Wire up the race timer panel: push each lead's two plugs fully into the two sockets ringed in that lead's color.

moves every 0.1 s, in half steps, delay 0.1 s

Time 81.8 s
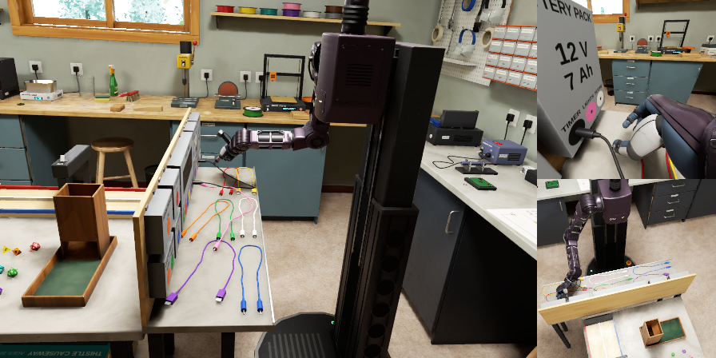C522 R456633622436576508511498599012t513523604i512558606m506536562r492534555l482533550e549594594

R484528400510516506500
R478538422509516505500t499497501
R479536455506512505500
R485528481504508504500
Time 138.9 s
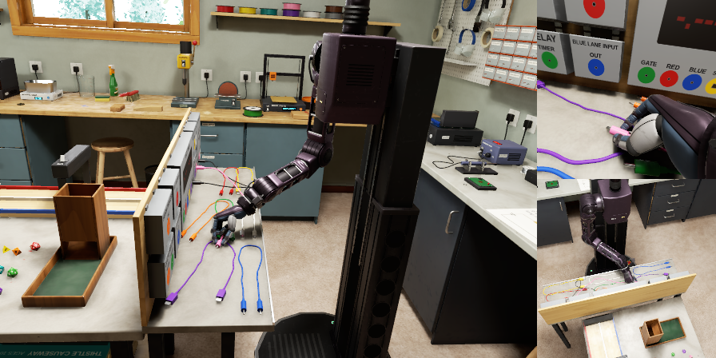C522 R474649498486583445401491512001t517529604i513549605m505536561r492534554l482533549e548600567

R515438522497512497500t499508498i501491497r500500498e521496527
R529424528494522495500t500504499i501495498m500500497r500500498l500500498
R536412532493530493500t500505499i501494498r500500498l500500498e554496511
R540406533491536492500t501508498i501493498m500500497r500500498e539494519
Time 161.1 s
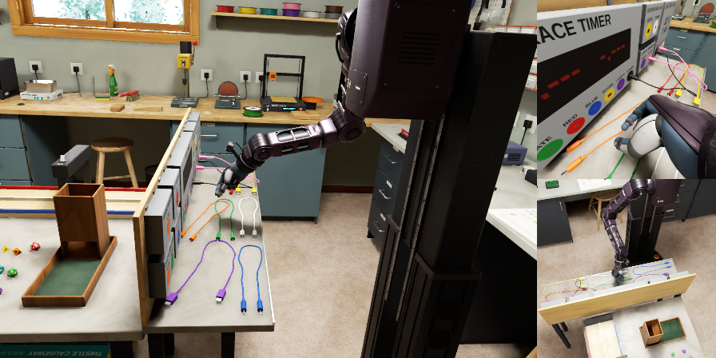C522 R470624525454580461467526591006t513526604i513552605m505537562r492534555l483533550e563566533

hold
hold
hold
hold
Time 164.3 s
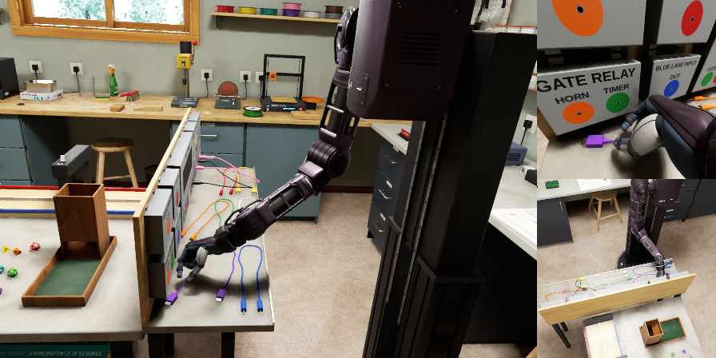C522 R459643446461577449420500561006t513526604i513552605m505537562r492534555l483533550e544579488

R497506492
R491514486
R489524482
R489530485
R494528489
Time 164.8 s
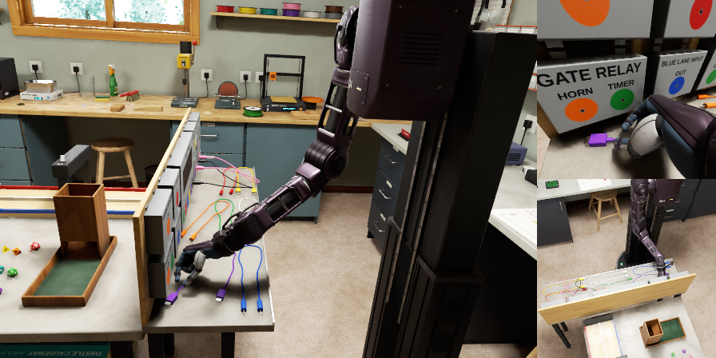C522 R458645444461577449420500561006t513526604i513552605m505537562r492534555l483533550e542578485

R497522495
hold
R501506499
R501506499t499503499i500497499
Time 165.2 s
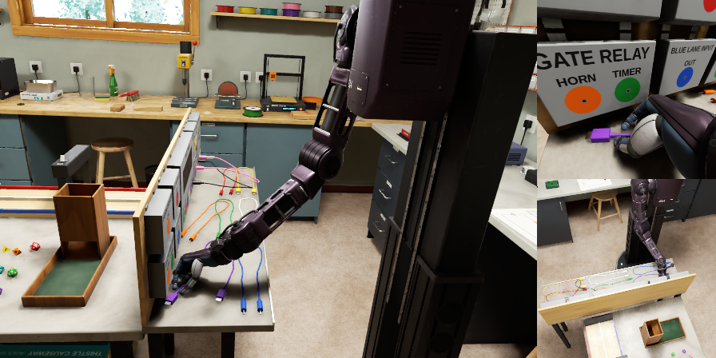C522 R457649443461576449420500561006t514526604i513552605m505537562r492534555l483533550e538577481

Rt500508498i501492498m500500498r500500498l500500498
Rt500514496i502487496m500500497
Rt500511497r500500497l500500498
Rt499506498i501495498m500500497l500500498
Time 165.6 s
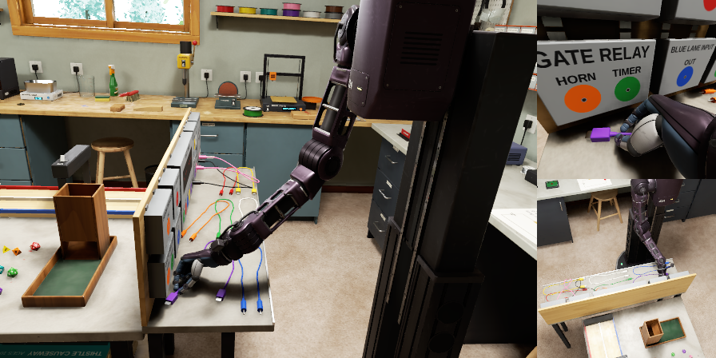C522 R457649443461576449420500561000t515530603i514548604m505537561r492534554l482533549e538577481

Rt499506498i501495498r500500498
Ri500494498m500500497r500500498l500500498
Rr500500498
Rm500500497r500500498l500501498
Rt499507498i501494498r500500498
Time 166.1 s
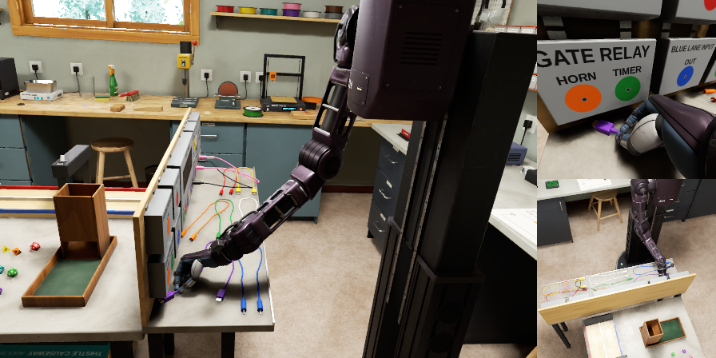C522 R457649443461576449420500561000t515533603i514546603m505537556r492534550l482533546e538577481

Rm500500498r500500498l500501498
R507502504m500500498r500501498
R516502512m500501498
R525502523i501493498l500501499
R534504531r499501499
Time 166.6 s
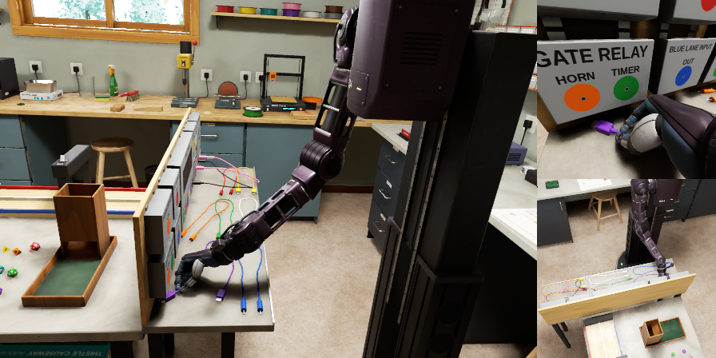C522 R458649443461576449420500561000t515533603i514546604m506537553r492535548l482534543e539578482

R537504533t499508497
R536504529i501493497
R525504520t499509497r500501500
R513504512
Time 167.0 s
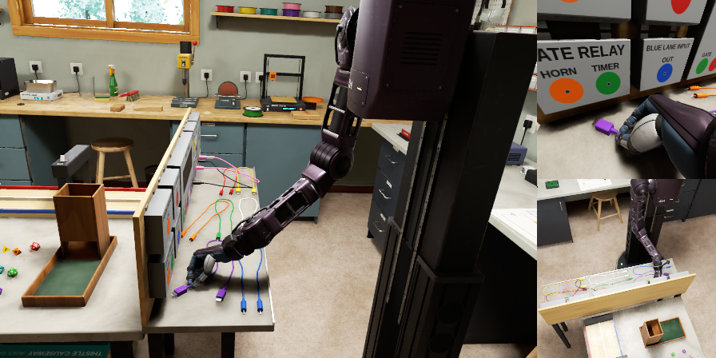C522 R464649449461576448420500561000t515532603i514545604m505538553r491535547l482535543e547579487

hold
hold
hold
R501502501t499507498i501494498m500500501
R501498501t498499500i500501500m500500502r500499503l501499503
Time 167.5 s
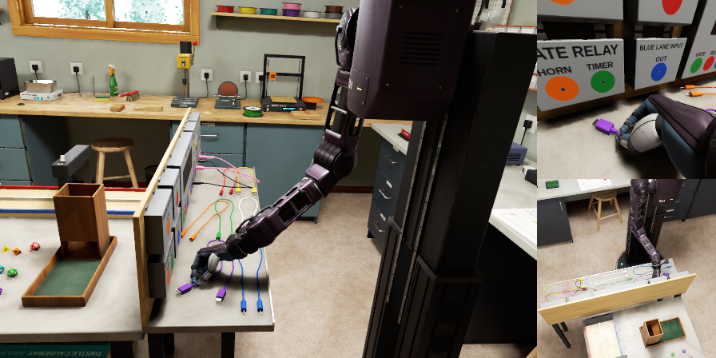C522 R466649450461576448420500561000t515533603i514545604m505538553r492536547l482535543e548579489

R501492501503502500500t498491501i499510501m500500505r500497505l501498505
R500484497504504498500t498488501i499512501m500499505r500499504l501498506
R491480484507510495500i499511501
R481478473511516491500i499505500m500500502r500500502l500499502
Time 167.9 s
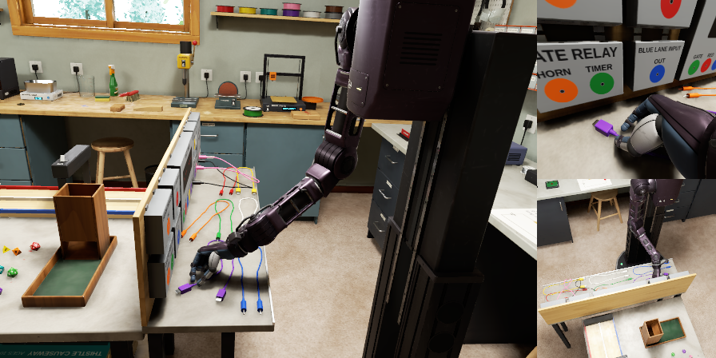C522 R466648451461577450421500562007t513526604i513553605m506538557r492534552l482533547e549579489

R477482469511516491500m500500502l500500501
R483490477508512494500r500500502l500500501e476496470
R491496486505506497500m500500502r500500502
R497498495
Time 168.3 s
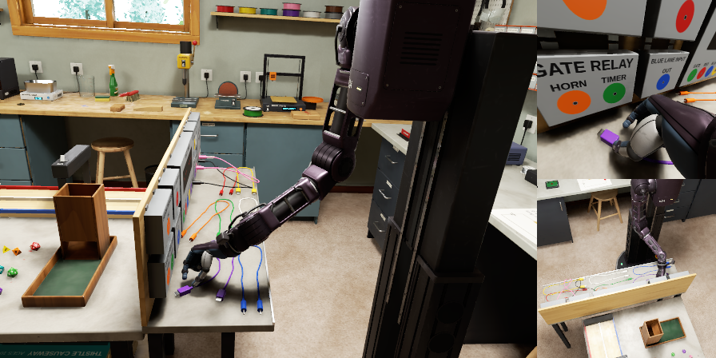C522 R462645446461582459428500569014t513521604i512558605m506537560r492534554l482533550e546579482

R500500497m500500502
Rr500500501
hold
hold
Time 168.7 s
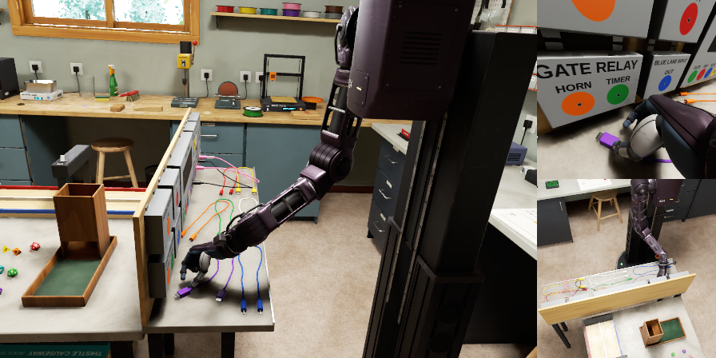C522 R462645445461583460428499569015t513521604i512558605m506537562r492534555l482533550e545578482

hold
hold
hold
R501502487500504500500
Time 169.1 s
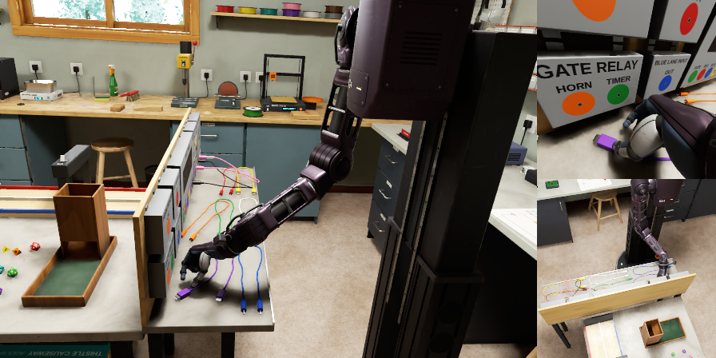C522 R462645445461583460428499569015t513521604i512558605m506537562r492534556l482533550e545578482

R500504479499506499500e486496482
R498512475e476494482
R497520482501502499500e472494486
R497524489e472494486
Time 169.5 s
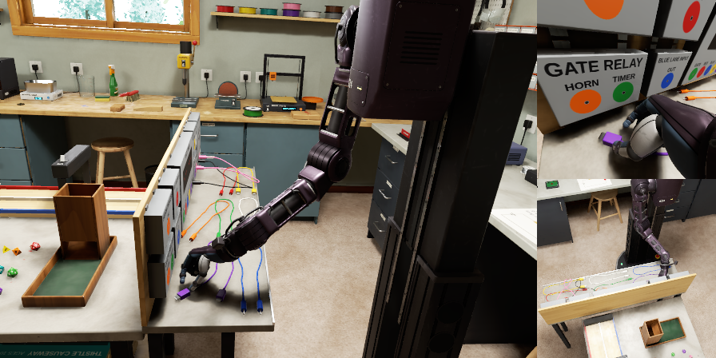C522 R462646442460583460430500571015t513521604i512558605m506537562r492534556l482533550e542578479

R497520495e477496490
R498512496e486496495
hold
Rt499503499i501498500
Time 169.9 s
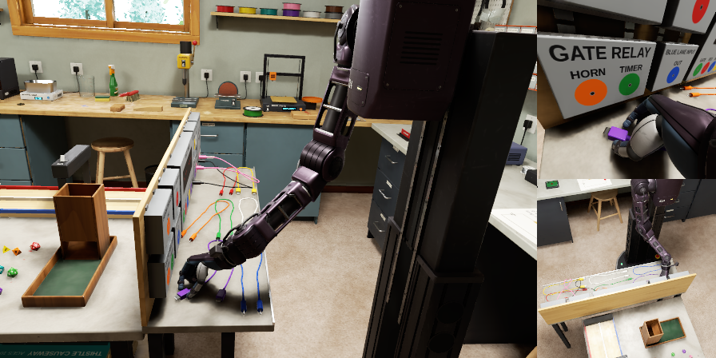C522 R461649441460583461430500572014t514521604i512558605m506537562r492534556l482533550e538577477

Rt499508498i501493499m500500499r500500498l500500499
Rt500512497i502489498m500500497l500500498
R501506499t500514497i501487497r500500497l501500498
R504504496t500512497i501489497m500500497l501500498
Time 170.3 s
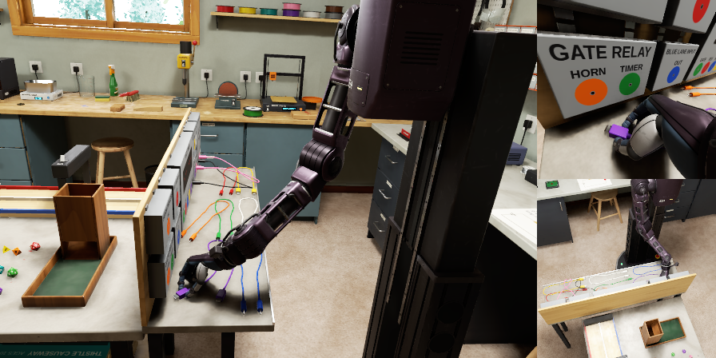C522 R461649441460583461430500572006t514526603i514554604m506537561r492534554l482533549e538577477

Ri501488497m500500497r500500498l501500498
R505506497t500511497i502487496r500500498l500500498
Rm500500497r500500498l500500498
Rt500512496i502486495r500500498l500500498
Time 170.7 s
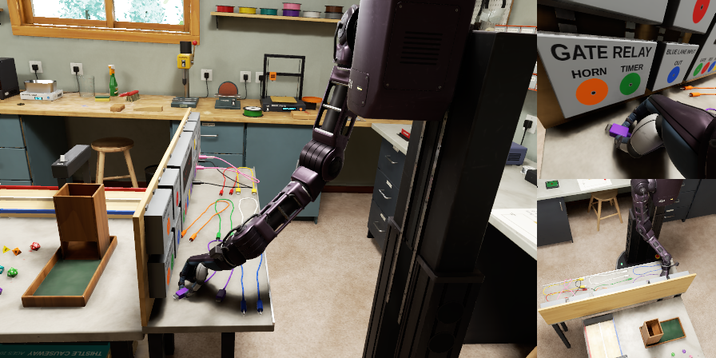C522 R461649441460583461430500572004t514528603i513553605m506537557r492534552l483533547e538577477

R504500498e499502510
R509490502m500500498r500500498l500501498e507504522
R516470509500502500500e525508535
R526450515t500507498i501490497m500501498r500501498
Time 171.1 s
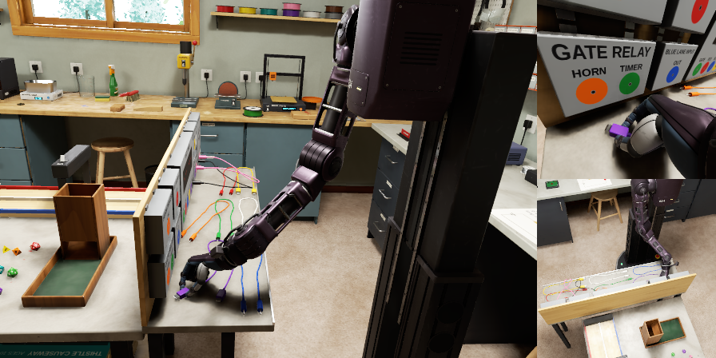C522 R462649441460583461430500572004t513529603i514553605m506537555r492534550l482533545e538577479

R542432522500504500500t500503500i500494499l500501499
R555420525500506500500t501505499i501493498
R565414526500508500500t501508498i501492498r499501499
R567412527500510500500t501511496i501490497e573498544
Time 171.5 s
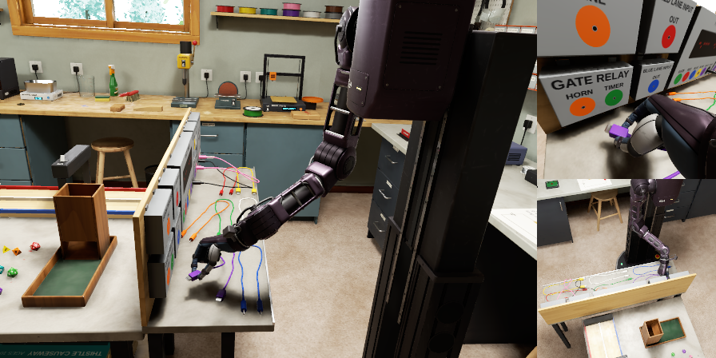C522 R469636445459583462432500574006t513527604i513553605m506538553r492535548l482535543e550579488

R568412529500510500500t501512496i501489497e568494541
R568412529500508500500t501513495i502487495r500501500e574492528
R565414526501508501500t501513495i502486495e576488517
R561420525500508503500t501514495i503485494e574486504
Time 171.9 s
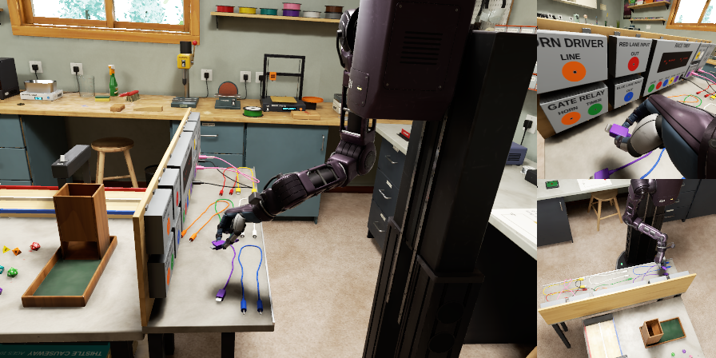C522 R483618451458583465437501577005t513528604i513553605m506538553r491535547l482535543e565578496

R549434520500508500500i502485495e568484493
R533454514500506500500e558486482
R517474507e539490481
hold
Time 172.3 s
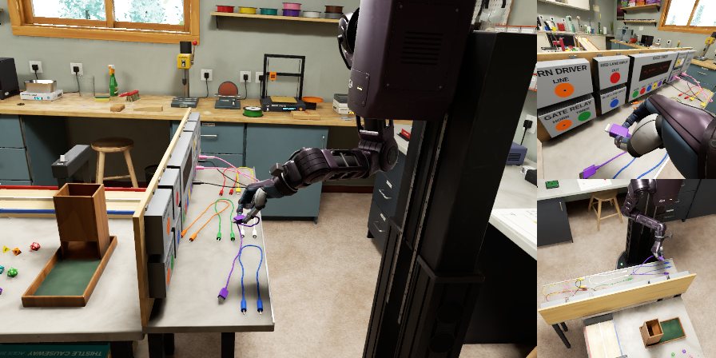C522 R493605455456583466440501580005t513528604i513552605m506538553r492536547l482535543e578575495

hold
Rt501510497i502490497
Rt500506499i501494499
Rm500500501
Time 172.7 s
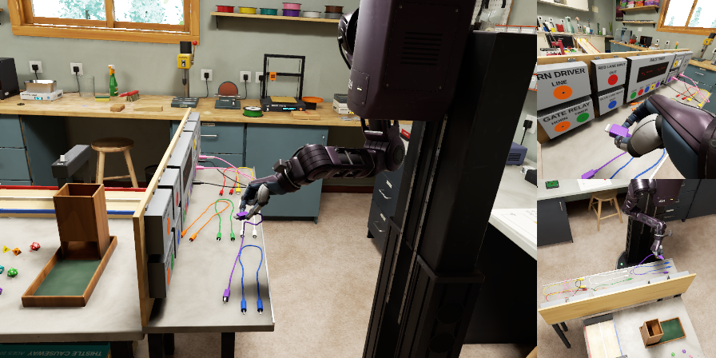C522 R494604456455583467441500581005t513528604i513552605m506538553r492536547l482535543e580575494

B500496500
Ri501493498l500500501 B500488500
B500477500
B500466500
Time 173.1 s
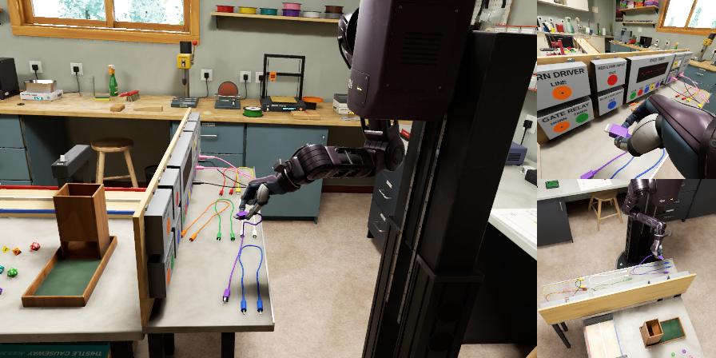C522 R494604457455583467441500581006t513528604i513553606m506538553r492536547l482535543e580575496

B500458500
B500450499
B500445499
B499441500
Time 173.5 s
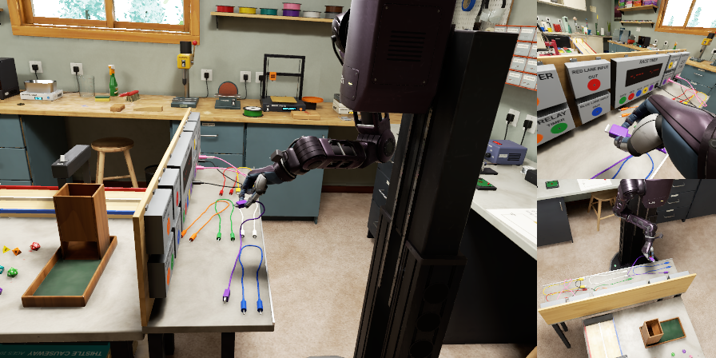C522 R492604475455583467441500581006t513527604i513553605m506538553r492536547l482535544e579575513

B499439500
B500439500
B500440499
B500443499
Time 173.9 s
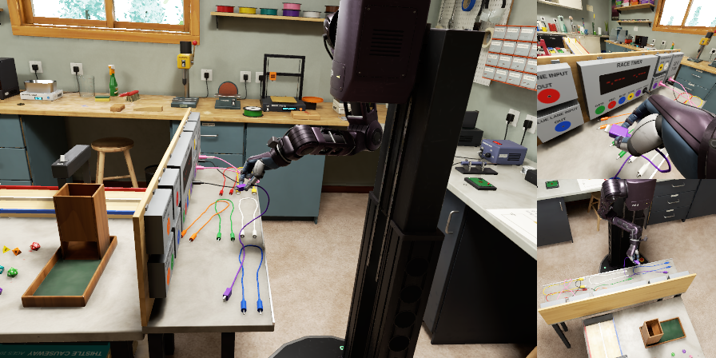C522 R491604501455583467441500581006t513527604i513553605m506538553r492536547l482535544e577575539

B500449500
B500457500
B499465500
B500474500
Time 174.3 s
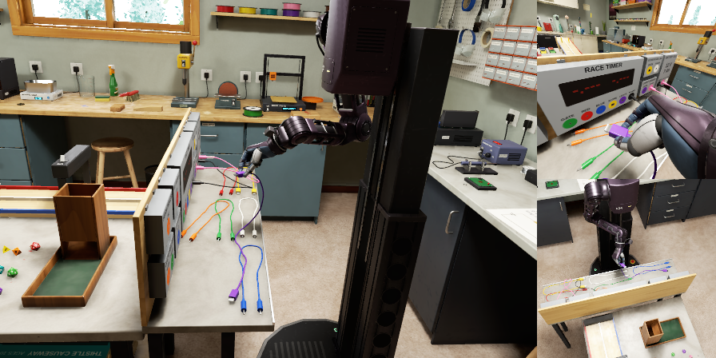C522 R488604523455583467441501581006t513527604i513553605m506538553r492536547l482535544e575575561

B500484500
hold
hold
B500500500
